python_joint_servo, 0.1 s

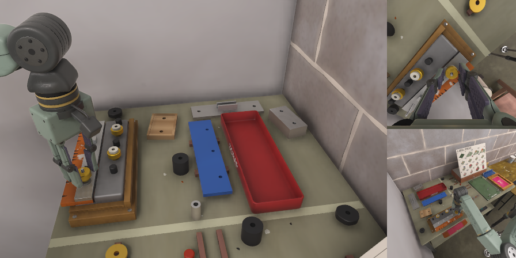R joints -51 103 76 110 73 98 39, 672 -41 82, 0 0 -100, -99 17 0, 32. Torso joints 617. Base. Camera 391 -442 484, 71 39 -59, 47 -88 -3
arm.servo_j([-0.898, 1.799, 1.327, 1.911, 1.274, 1.719, 0.680])
arm.gripper.move(0.032)
torso.move(0.617)
base.move(0.000, 0.000, 0.000)

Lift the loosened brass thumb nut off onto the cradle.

arm.servo_j([-0.898, 1.795, 1.327, 1.914, 1.276, 1.718, 1.173])
torso.move(0.619)
